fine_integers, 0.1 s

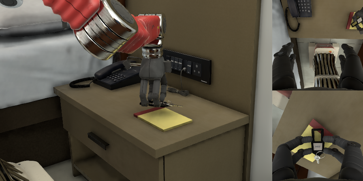R 561 -150 438, 0 0 -100, 77 64 0, 24, tips 18 -19 129, 18 20 129, -18 23 130, -18 -22 130. L 460 105 657, 0 0 -100, 0 -100 0, 126, tips 18 74 147, 18 -74 147, -18 -74 147, -18 74 147. Camera -56 -995 838, 52 79 -32, 83 -56 -4
56130,-14988,43781,13309,28413,14,2367,1844,-1932,12932,1842,2035,12880,-1842,2312,13000,-1842,-2240,12984,45959,10456,65743,31413,-3,-31,12610,1842,7397,14659,1842,-7402,14657,-1842,-7402,14657,-1842,7403,14656

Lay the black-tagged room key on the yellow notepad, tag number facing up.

56033,-16570,42968,14178,27999,15,878,1844,-1722,12826,1842,1741,12773,-1842,1422,12597,-1842,-1438,12665,45958,10445,65741,31415,-3,-14,12610,1842,7397,14659,1842,-7402,14657,-1842,-7402,14657,-1842,7403,14656
